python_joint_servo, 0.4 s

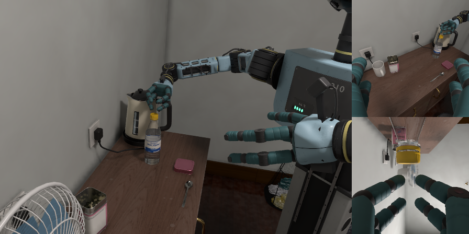R joints 106 128 -117 95 -26 69 -7, 331 -497 258, 70 64 -31, -67 74 0, 13, tips 19 -14 131, 19 14 131, -19 14 131, -19 -14 131. L joints 49 45 -23 108 -70 72 -123, 481 88 449, 15 -92 -35, -99 -17 1, 112, tips 19 66 131, 19 -66 131, -19 -66 131, -19 66 131. Torso joints 766. Camera 864 367 679, -54 -73 -42, -82 56 8
right.servo_j([1.854, 2.231, -2.042, 1.652, -0.449, 1.206, -0.128])
right.gripper.move(0.013)
right.move_thumb(0.019, -0.014, 0.131)
right.move_index(0.019, 0.014, 0.131)
right.move_middle(-0.019, 0.014, 0.131)
right.move_ring(-0.019, -0.014, 0.131)
left.servo_j([0.859, 0.787, -0.401, 1.884, -1.218, 1.253, -2.141])
left.gripper.move(0.112)
left.move_thumb(0.019, 0.066, 0.131)
left.move_index(0.019, -0.066, 0.131)
left.move_middle(-0.019, -0.066, 0.131)
left.move_ring(-0.019, 0.066, 0.131)
torso.move(0.766)

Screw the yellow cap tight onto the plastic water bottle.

right.servo_j([1.870, 2.214, -2.079, 1.625, -0.441, 1.203, -0.155])
right.gripper.move(0.014)
right.move_thumb(0.019, -0.015, 0.132)
right.move_index(0.019, 0.015, 0.131)
right.move_middle(-0.019, 0.015, 0.131)
right.move_ring(-0.019, -0.015, 0.131)
